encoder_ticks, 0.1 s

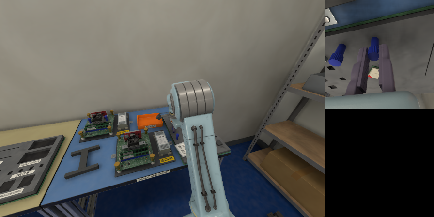R joints -7 26 -19 100 -8 65 57, 549 -61 35, 0 0 -100, 100 -1 0, 15. Torso joints 387. Camera 26 160 528, 82 -23 -53, -28 -96 0
1970,2342,1831,3187,1960,2789,2691,15,387

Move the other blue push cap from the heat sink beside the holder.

1970,2342,1831,3189,1961,2786,2692,26,387
